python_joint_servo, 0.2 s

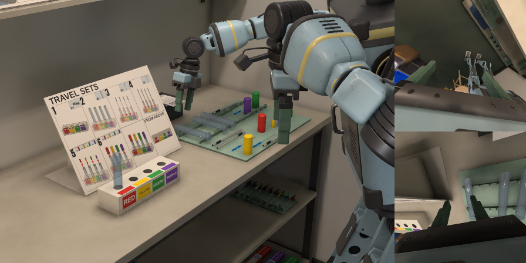R joints 90 58 -94 71 97 -64 43, 541 -444 118, 15 17 -97, -51 -83 -22, 47. L joints 117 76 -76 134 -66 108 -117, 280 324 381, 0 0 -100, 0 -100 0, 110. Torso joints 501. Base. Camera 385 1348 807, 5 -92 -40, -100 -6 1
right.servo_j([1.570, 1.017, -1.641, 1.246, 1.693, -1.122, 0.742])
right.gripper.move(0.047)
left.servo_j([2.050, 1.319, -1.319, 2.334, -1.145, 1.889, -2.048])
left.gripper.move(0.110)
torso.move(0.501)
base.move(0.000, 0.000, 0.000)

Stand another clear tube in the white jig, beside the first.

right.servo_j([1.557, 0.969, -1.696, 1.158, 1.729, -1.119, 0.726])
left.servo_j([2.046, 1.319, -1.322, 2.335, -1.148, 1.887, -2.049])
torso.move(0.502)
